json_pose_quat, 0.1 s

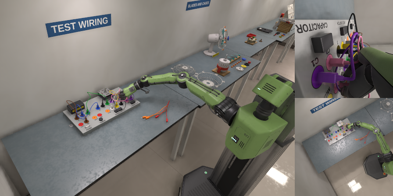R 427 -780 47, 40 -63 -67, 88 47 7, 0, tips 7 38 123, 16 57 125, 7 45 63, -10 43 56. Base. Camera 914 315 957, -44 -66 -61, -87 49 9
{"arm": {"position": [0.427, -0.780, 0.047], "rotation": [0.367, 0.480, 0.776, -0.179], "gripper": 0.000, "thumb": [0.007, 0.038, 0.123], "index": [0.016, 0.057, 0.125], "middle": [0.007, 0.045, 0.063], "ring": [-0.010, 0.043, 0.056]}, "base": [0.000, 0.000, 0.000]}

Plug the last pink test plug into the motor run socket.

{"arm": {"position": [0.424, -0.782, 0.042], "rotation": [0.365, 0.482, 0.776, -0.180], "thumb": [0.017, 0.064, 0.112], "index": [0.022, 0.029, 0.112], "ring": [-0.010, 0.043, 0.055]}}
